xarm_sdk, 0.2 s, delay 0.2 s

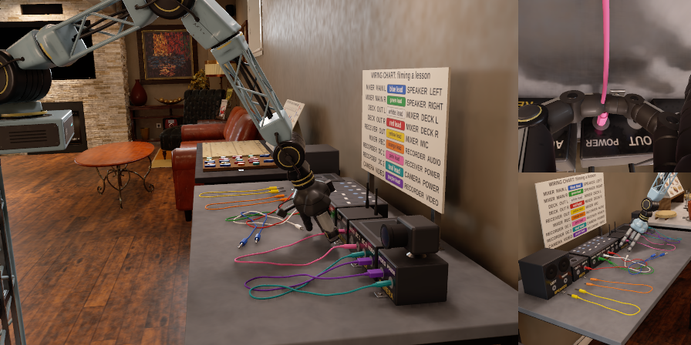R 829 -263 27, 43 5 -90, 10 99 10, 0, tips 0 -10 154, 30 108 170, 0 6 157, -30 109 170. Camera 285 -1398 469, 29 94 -20, 95 -30 -3
arm.set_servo_cartesian([829.2, -263.4, 27.1, 173.8, 24.9, 171.5])
arm.set_gripper_position(0)
arm.move_thumb(0.0, -10.4, 154.4)
arm.move_index(30.3, 107.8, 170.5)
arm.move_middle(0.0, 5.7, 157.3)
arm.move_ring(-30.3, 109.0, 169.6)

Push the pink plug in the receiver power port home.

arm.set_servo_cartesian([838.2, -264.8, 29.9, 173.9, 24.9, 171.7])
arm.move_thumb(0.0, 4.9, 146.5)
arm.move_index(30.3, 107.6, 170.5)
arm.move_middle(0.0, -21.1, 139.1)
arm.move_ring(-30.3, 107.8, 170.7)
